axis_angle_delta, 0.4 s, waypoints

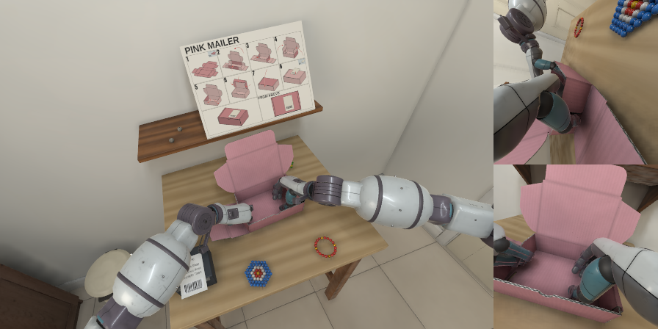R 757 -97 806, 11 36 -93, 99 -3 10, 29, tips 21 34 153, 30 84 154, 6 84 154. L 771 66 803, 58 -15 -80, 22 98 -2, 0, tips 18 -49 152, 25 -66 155, 7 -65 154. Base. Camera 292 122 1551, 68 -16 -71, -33 -94 -11

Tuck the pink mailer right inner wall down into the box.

right position: -0.6 0.0 -1.6; rotation: 0.13 -0.99 -0.01 1.1; gripper: 4.2; thumb: -0.3 -1.3 0.1; index: 0.0 0.0 0.1; middle: -0.1 0.0 0.1
left position: 0.3 0.3 -1.9; rotation: 0.66 0.75 -0.04 1.4; thumb: 0.7 -2.4 -1.0; index: 0.4 2.1 -0.9; middle: 0.0 0.7 -0.4
base: 0.0 0.0 0.0
